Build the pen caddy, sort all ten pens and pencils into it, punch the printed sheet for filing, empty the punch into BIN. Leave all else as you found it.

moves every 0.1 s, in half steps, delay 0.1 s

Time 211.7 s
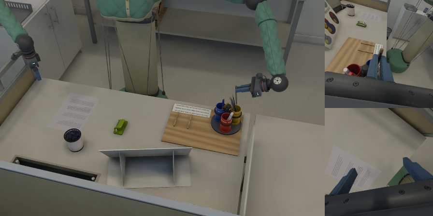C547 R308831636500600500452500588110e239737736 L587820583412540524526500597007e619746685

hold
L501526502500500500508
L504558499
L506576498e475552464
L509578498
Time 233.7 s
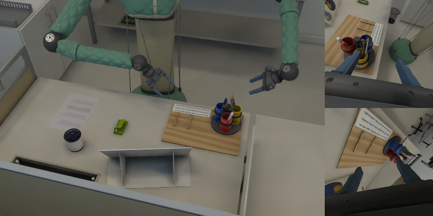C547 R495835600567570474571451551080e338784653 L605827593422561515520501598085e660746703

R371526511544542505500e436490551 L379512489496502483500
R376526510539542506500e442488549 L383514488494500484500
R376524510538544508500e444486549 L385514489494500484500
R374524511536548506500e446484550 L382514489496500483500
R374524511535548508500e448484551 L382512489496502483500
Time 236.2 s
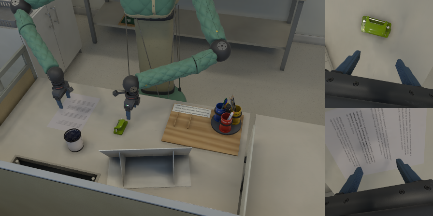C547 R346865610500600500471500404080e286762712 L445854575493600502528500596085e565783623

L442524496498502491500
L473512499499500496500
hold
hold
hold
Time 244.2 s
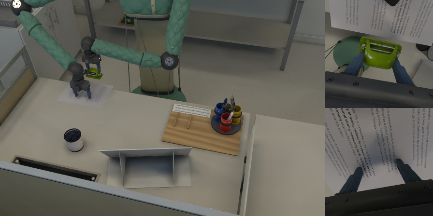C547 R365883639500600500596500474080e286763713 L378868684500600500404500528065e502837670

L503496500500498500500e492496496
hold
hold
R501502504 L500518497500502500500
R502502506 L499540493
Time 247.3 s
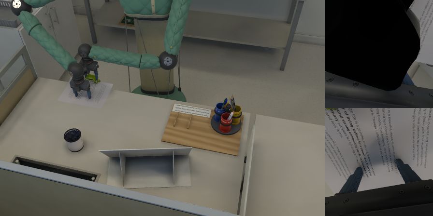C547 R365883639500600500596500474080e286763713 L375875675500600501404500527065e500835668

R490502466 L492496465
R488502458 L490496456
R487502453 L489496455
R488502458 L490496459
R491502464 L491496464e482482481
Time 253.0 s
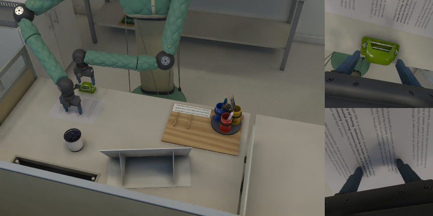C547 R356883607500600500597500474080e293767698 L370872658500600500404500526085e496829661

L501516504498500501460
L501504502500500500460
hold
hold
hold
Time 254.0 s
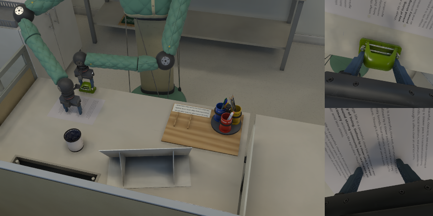C547 R356883607500600500597500474080e293767698 L370877658500600500404500527065e496830662

hold
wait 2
R496502501500516500500
R491502502500532500500
R490502503501538502500
R490502503500538500500e503506497
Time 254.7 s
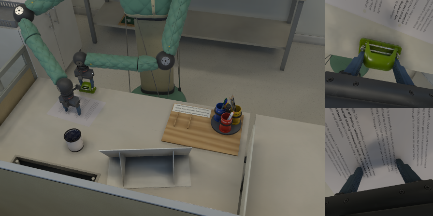C547 R355883607500600500591500460080e293767699 L370877658500600500404500527065e496830662

R490502503498540501500e503504497
R491502505501540502500
R491502505500538500500 L501498502
R489502506500540500500
R491502508501540502500
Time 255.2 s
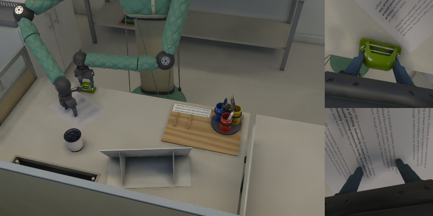C547 R352883607500600500574500432080e292767701 L370877658500600500404500527065e496830662

R494502508500538500500
R494502508500540500500
R494502508501540502500
R495502509500538500500
R495502509500538500500
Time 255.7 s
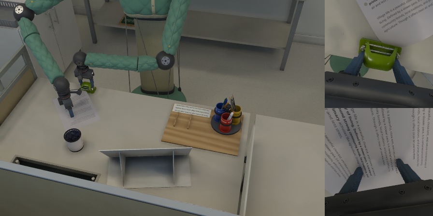C547 R350883608500600500545500411080e292768703 L370877658500600500404500527065e496830662

R496502511501540502500e503506497
R498502510501540502500
R498502510500540500500
R499502511500540500500
R500502510501538502500
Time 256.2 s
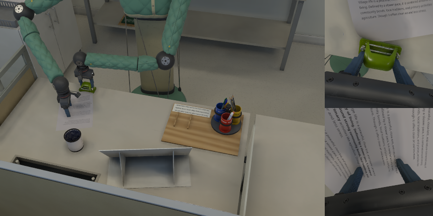C547 R349883610500600500506500400080e291769706 L370877658500600500404500527065e496830662

R502502509500538500500
R503502510500540500500
R503502510500536500500 L503492500
R504502507500522500500 L502470496498504501500
L502446483495510504500
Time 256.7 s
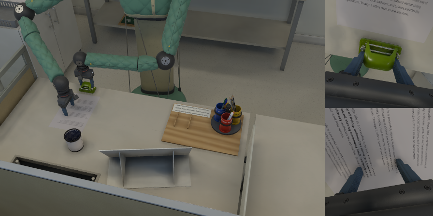C547 R349883612500600500473500404080e290770708 L370876658500600500404500527065e496830662

L501436445488526505500
L502442405482544507500e507436421
L502446384478554508500e514424410
L502450377477554506500e516424419
L501450372474554503500e514420423
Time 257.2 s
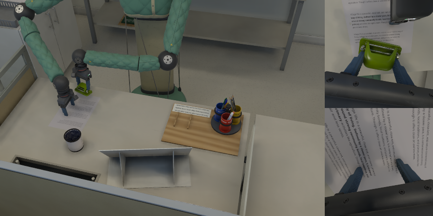C547 R349883612500600500472500404080e290770708 L370861636492599487419502559065e499818647

L500452378473554502500e513422432
L503454375470552499500e514424439
L503454365466548500490e511424444
L502456371466548497490e509426451
L502456371466548494490e505428456
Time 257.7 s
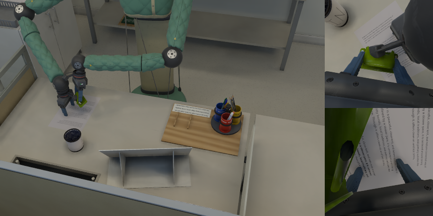C547 R349883611500600500471500404080e290770708 L370849601481593469459522589066e506796628

R502502506501500502500 L500458375465548492500e499430462
L502456371464548491500e498432466
L503458372464546488500e493436472
R501502504500500500500 L505458371462546485500e488438476
L502460377463544484500e482442481
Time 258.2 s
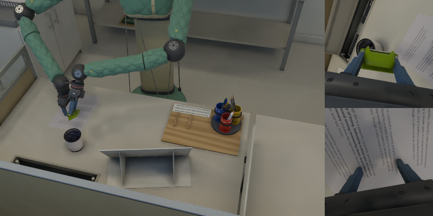C547 R349883612500600500471500404080e290770708 L369839565471582450503553585065e509776617

L502466384465540483500e474452488
L503474404470532486500e471466493
L504482427475524489500e470480499
L503492463485512494500e474494503
L504496492e478504505
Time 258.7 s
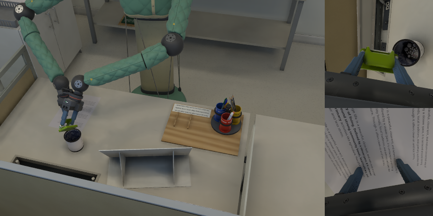C547 R349883612500600500471500404080e290770709 L370832538465571439535571561065e506763612

L503498503500500500500
hold
hold
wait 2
L501498504
L502498506
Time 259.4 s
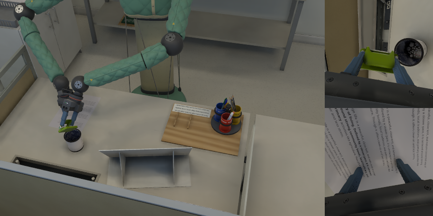C547 R349883612500600500471500404080e290770709 L370833537465571439535571561065e506763612

hold
hold
hold
L526500515508502506500
L551508530517504512500
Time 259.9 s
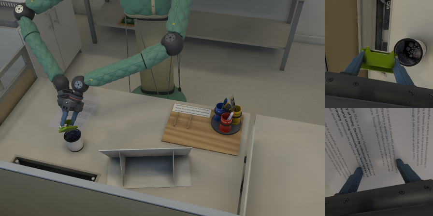C547 R349883612500600500471500404080e290770709 L370833538464571439535571562065e506763612

L576526541525506518500
L587542552532508520500
L594558557536508522500e601542512
L593560558539508522500
L595564561542508520500
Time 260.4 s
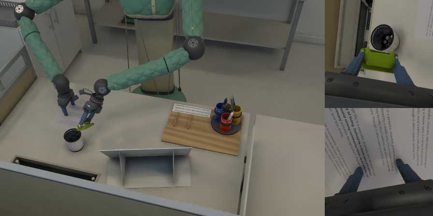C547 R349883612500600500471500404080e290770709 L389842549450577459529559576065e533771612

L594564560541508518500
L594566560541506515500
L595568559543506514500
L590564555541508515500
L587566555541508512500
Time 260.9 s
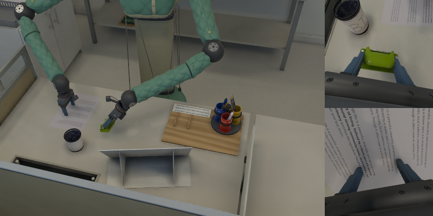C547 R349883612500600500471500404080e290770709 L416862566436576496527527592065e559782621

L570556546533506509500
L548542530524506506500
L528528518515504503500
L511516507e484514503
L501508502e482506497
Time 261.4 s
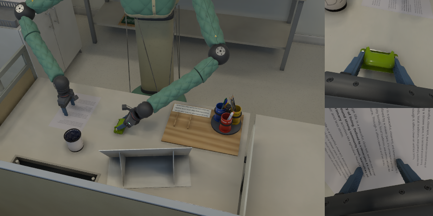C547 R349883612500600500471500404080e290770709 L430875575431570517531507595065e569795631

L501506502e483508498
hold
L503498500500500500517
hold
hold
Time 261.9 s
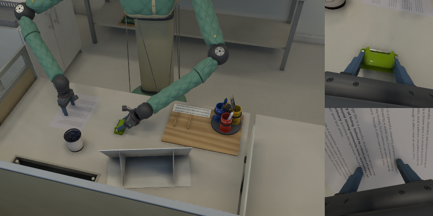C547 R349883612500600500471500404080e290770709 L430876575431571517531506595070e568796631

hold
L503496500499500498503
L512486498497498490500
L520476496495498481500
L517476499493500470500
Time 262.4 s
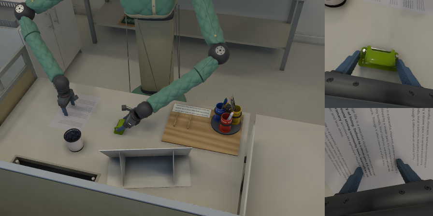C547 R349883612500600500471500404080e290770709 L431875574435574516530506595085e569794630

L505482503492500460500
L498482504490498454500e440426446
L498484501489498452500e429428449
L497484503489498455500e420442457
L498484504490498456500e415450464
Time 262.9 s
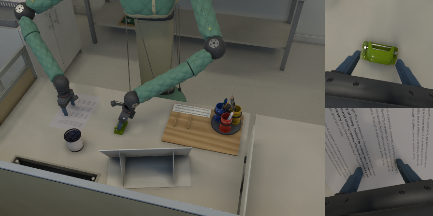C547 R349883612500600500471500404080e290770709 L432871574464593509531503595085e560774617

L500482503490498456500
L500482500490498459500
L501488502494498474500
L500492503
hold
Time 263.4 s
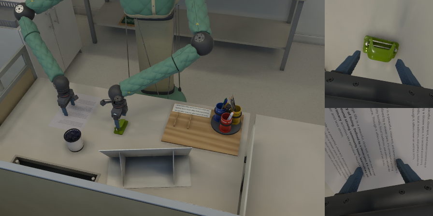C547 R349883612500600500471500404080e290770709 L432868574500600500529500596085e543762610

hold
L504522505
L504542507502500499500
L502542506
L501526502500500500460
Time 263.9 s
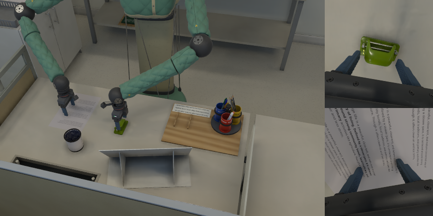C547 R349883612500600500471500404080e290770709 L432874575500600501529499596085e542765611

L503512503498500501460e480510501
L504502502498500501460e484504500
L503498500500500500490
L501498502500500500490
L501498502500500500490
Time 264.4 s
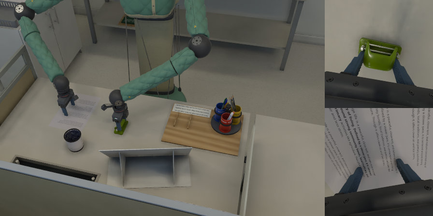C547 R349883612500600500471500404080e290770709 L432877575500600501529499596065e540767611

hold
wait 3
L497470500497500503500
L489442493493502504500
L460426474484506508500
L427422456473510515500e459468488
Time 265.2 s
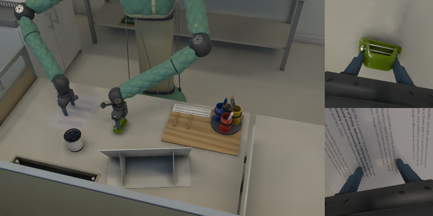C547 R349883612500600500471500404080e290770709 L431871574499600498529502596065e542764611

L407424447469510516500e441472489
L402428444467510517500e434480492
L402432441467510517500e431484495
L399430438464512517500e425486497
L399434441464512517500e423492501
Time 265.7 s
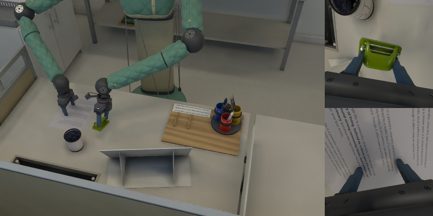C547 R349883612500600500471500404080e290770709 L406852559484595472536532588065e530755608

L399436441466510515500e416494505
L399436441465508514500e408498508
L402442444465508514500e409504513
L418456454471508511500
L439470465478506508500
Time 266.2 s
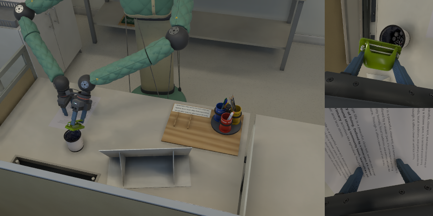C547 R349883612500600500471500404080e290770709 L378836542469578446537562569065e510751608

L469484481488502505500
L493492495494500502500
hold
hold
hold
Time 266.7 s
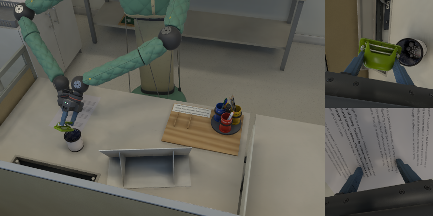C547 R349883612500600500471500404080e290770709 L369833537465571439536571561065e504752610

hold
R501478502497496497500
R503454497494486492490e491480505
R507448481486470483460e489476506
R513456466477456475460
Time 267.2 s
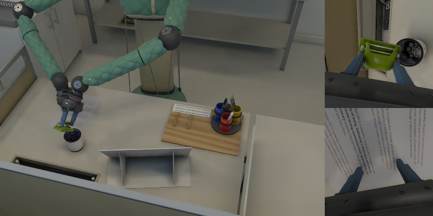C547 R349879612503600498476499403080e288767710 L369833537465571439536571561065e503752610

R514462457469448472460 L503496503
R514464452464446473460
R512466449458448475460
R513468447455450477500
R513470453456454482500
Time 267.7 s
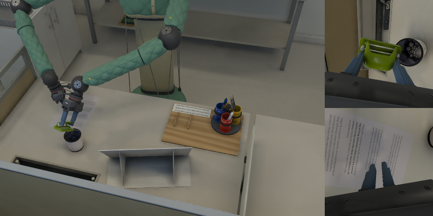C547 R352869599532592477519470406004e286763716 L369833537465571439536571561065e504752610

R513470453455456483500
R511472454453460484500
R513472456450462487500
R513470456447464489500
R513470456445468491500
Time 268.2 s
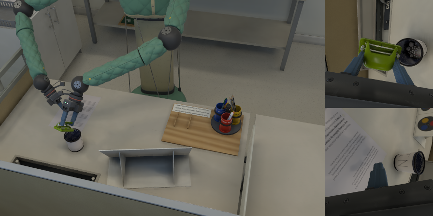C547 R355862586558571460543431441000e287770718 L369833537465571439536571561065e504752610

R513470453443470490500
R510470450437472493500
R510470450434474492500
R512470451432478494500
R510470450428484495500
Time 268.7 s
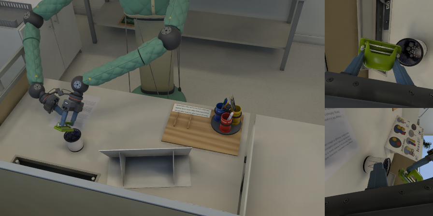C547 R357854572576539448546411500000e297792720 L369833537465571439536571561065e504752610

R509470451428488495500
R509474454431492495500
R510480458438498497500
R509488467449502498500
R507492484472502500500
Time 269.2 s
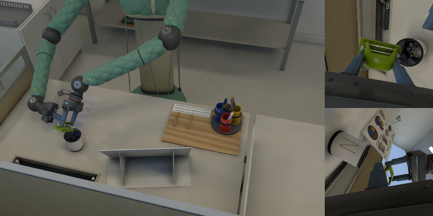C547 R358848559583500444540429558000e319817714 L369833537465571439536571561065e503752610

R503494497
hold
R503496503500500500500
R509496498
R526494484
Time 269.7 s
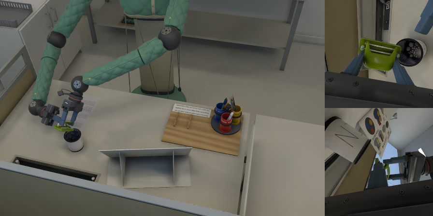C547 R359847556582493443540436566000e325821711 L369833538465571439536571561065e503752610

R543492470
R550490466499500498500
R548490470
R539492478
R530492486
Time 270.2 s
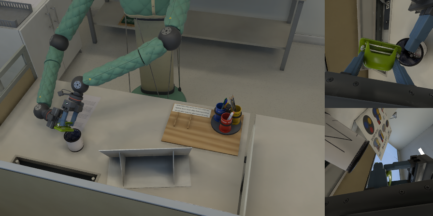C547 R369847549582492444539436566000e330823705 L369833537465571439536571561065e503752610

R522494489
R516494492
hold
hold
R502500499
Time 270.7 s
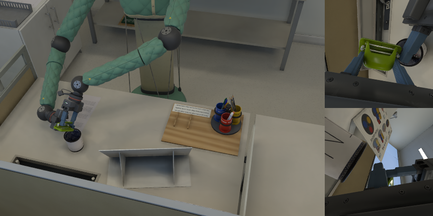C547 R374846546582492444539436566000e333823701 L369833537465571439536571561065e503752610

R499502496
R498504494
R495504494
R495504494
R495506494
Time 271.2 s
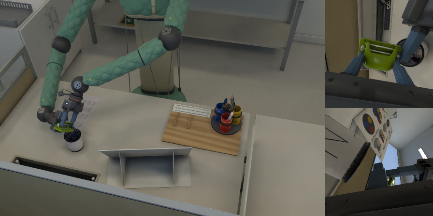C547 R373847544582492444539436567000e334823699 L369833537464570438536572560065e503753610

R494508492
R495506494
R498502494
R499504496
hold
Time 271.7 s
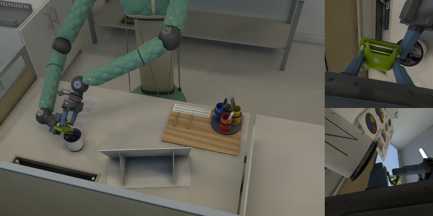C547 R372849542582492444539436566000e335823697 L369833537465571439536571561065e503752610

hold
hold
hold
R501496502
R501494502
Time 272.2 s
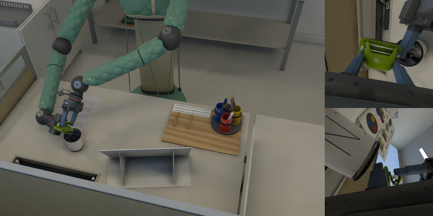C547 R372850542582492444539436566000e336823696 L369833537465571439536571561065e503752610

R503494503
R503494503
hold
hold
R507494512
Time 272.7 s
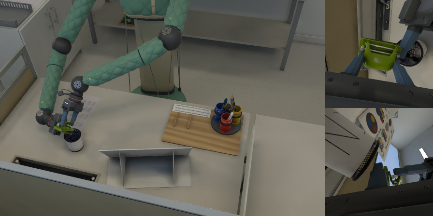C547 R372850542582492444539436566000e335823696 L369833537465571439536571561065e503752610

R515494521
R515494524
R514492523507498496500
R509494514538496474500
R504496505571494451500
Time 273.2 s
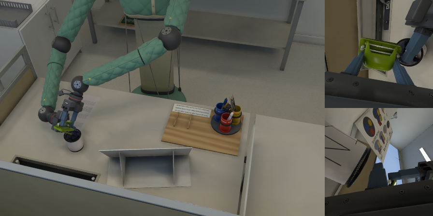C547 R375849546582492444536431563000e334824701 L369833537465571439536571561065e503752610

R501498502586492441500
R500496500590492439500
R503496503590492439500
R503494503582492445500
R500494503552494465500
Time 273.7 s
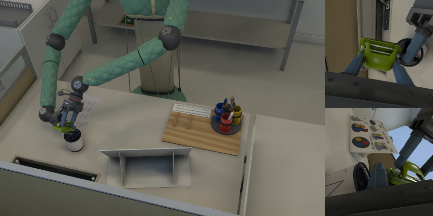C547 R375849546582492443484402490000e327817700 L369833537465571439536571561065e503752610

R503496503517498489500
hold
hold
R483494514
R465492527
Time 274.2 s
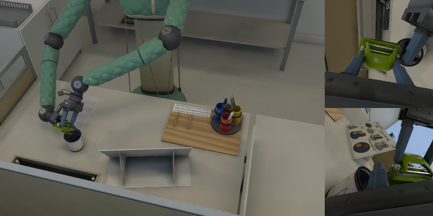C547 R375849546582492444474407475000e324815699 L369833537465571439536571561065e503752610

R454490535
R452492540
R445496540501500502500
R446498542505500503540 L504492502
R456496550519500510540 L507472505503500500500
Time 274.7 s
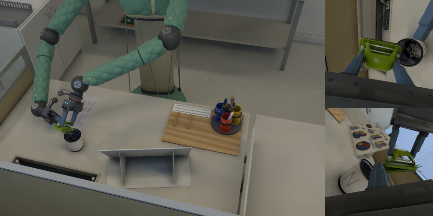C547 R360848556582494443475407474000e317812708 L369833537465571439536571561065e503752610

R465490561537500519540 L516454513507498499500
R466482575549502527540e412400544 L546460537516496494500e525472490
R465476586555504532540e416396549 L577480561524494491500e549476488
R468474589557508531540e429396543 L593500571528494490500e559492490
R468474586555510532500e436382530 L597518573529492489500e559504496
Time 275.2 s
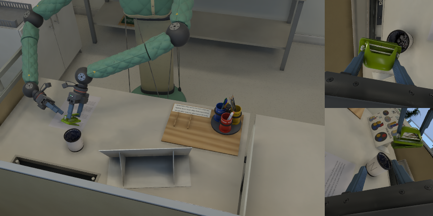C547 R350845575578533447492421440070e295789723 L381826546470580448537560571065e514745607

R465472589555514535500e443368519 L600528573531492487500e557508497
R463474590555516535500 L597534573531492487500e555516501
R464472592552520535500 L597538573531492487500e551518502
R464470592549522537500 L595540574531490487500e549516503
R464468595549522540500 L595540574530490486500
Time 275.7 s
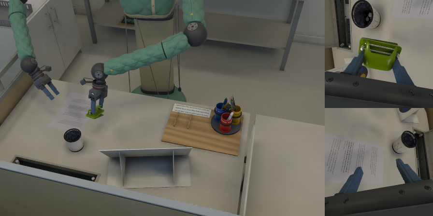C547 R340839599552577464498459409080e279754734 L407835566483594471536534587065e534745606

R463468596547526541500 L597544573530492486500
R463468596544528544500 L593548568530492486500
R463468593540528545500 L585550562527490485500
R470476580533524540500 L567546546521492488500e516526507
R477484563526518531500 L547540529516494492500
